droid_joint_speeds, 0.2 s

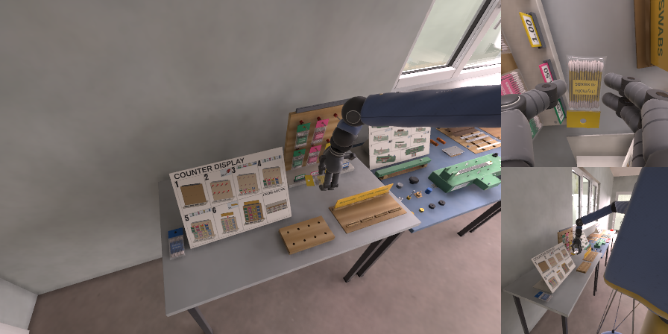R joints 96 52 -118 104 -61 -9 -38, 766 -375 875, 16 0 -99, -99 4 -16, 51, tips 0 -36 177, 15 36 178, -15 37 178. Torso joints 777. Base. Camera 139 -14 1595, 71 -5 -71, -8 -100 0

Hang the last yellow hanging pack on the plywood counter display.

[0.09, 0.48, 0.19, 0.31, 0.20, -0.27, 0.96, 0.76, 0.000, 0.000, 0.000, 0.000, 0.000, 0.000, 0.000, 0.000, 0.000, -0.004, 0.000, 0.000, 0.00]
